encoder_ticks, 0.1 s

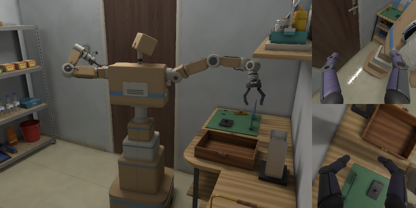R joints 13 120 -113 40 -34 67 -55, -190 -808 1046, -39 -8 -92, -20 98 0, 70, tips 0 -44 146, 0 43 146. L joints 89 123 -33 126 -77 75 166, 166 366 1157, 36 -72 -60, -86 -50 7, 126, tips 0 75 146, 0 -74 147. Torso joints 441. Base. Camera -1768 -560 1554, 92 23 -33, 24 -97 -1
2196,3411,760,2500,1663,2813,1426,70,0,-44,146,0,43,146,3062,3450,1675,3482,1176,2896,3935,126,0,75,146,0,-74,147,441,0,0,2048

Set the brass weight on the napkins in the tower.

2198,3409,757,2496,1664,2815,1427,70,0,-44,146,0,43,146,3063,3449,1676,3483,1177,2896,3938,126,0,75,146,0,-74,147,441,0,32,2085
